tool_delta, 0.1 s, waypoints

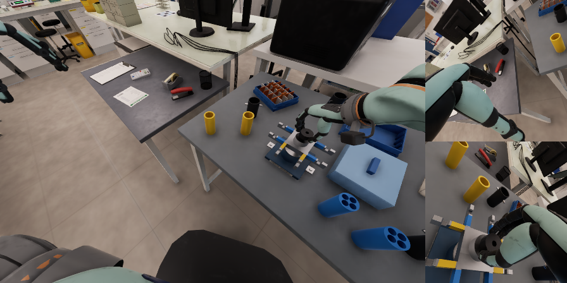R 237 311 248, 0 100 0, -33 0 94, 28, tips 13 18 104, 18 59 105, 3 59 105. L -315 117 234, 0 100 0, -26 0 -96, 81, tips 13 10 103, 18 -89 104, 3 -90 105. Base. Camera 440, -4 80 59, 100 5 0

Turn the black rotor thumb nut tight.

R499500501500500529490t501513497i500493498m500496498 L500500500500500500500 B500501501
